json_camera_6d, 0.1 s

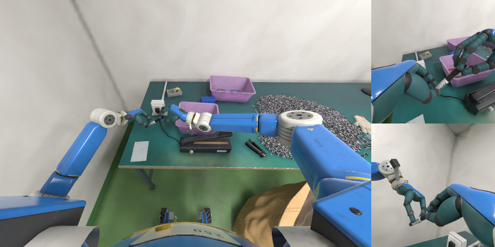R -121 -28 633, -84 34 42, -43 -89 -14, 4, tips 16 37 123, 21 53 124, 4 59 124. L -195 -1 668, 57 54 62, 0 75 -66, 6, tips 15 -38 122, 20 -58 124, 5 -59 124. Base. Head 0 49. Camera 754, 0 -66 -75
{"right": {"position": [-0.121, -0.028, 0.633], "rotation": [-0.324, 0.302, -0.897, -0.430, -0.891, -0.145], "gripper": 0.004, "thumb": [0.016, 0.037, 0.123], "index": [0.021, 0.053, 0.124], "middle": [0.004, 0.059, 0.124]}, "left": {"position": [-0.195, -0.001, 0.668], "rotation": [0.821, -0.379, -0.428, 0.004, 0.752, -0.659], "gripper": 0.006, "thumb": [0.015, -0.038, 0.122], "index": [0.020, -0.058, 0.124], "middle": [0.005, -0.059, 0.124]}, "base": [0.000, 0.000, 0.000], "head": [0.001, 0.850]}

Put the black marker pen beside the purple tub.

{"right": {"position": [-0.125, -0.027, 0.635], "rotation": [-0.324, 0.302, -0.897, -0.431, -0.891, -0.145], "gripper": 0.000, "thumb": [0.016, 0.057, 0.116], "index": [0.020, 0.046, 0.121], "middle": [0.005, 0.047, 0.118]}, "left": {"position": [-0.194, -0.001, 0.667], "rotation": [0.819, -0.378, -0.432, 0.001, 0.754, -0.657], "gripper": 0.000, "thumb": [0.019, -0.070, 0.106], "index": [0.020, -0.034, 0.111], "middle": [0.005, -0.050, 0.120]}, "base": [0.000, 0.000, 0.000], "head": [0.001, 0.850]}
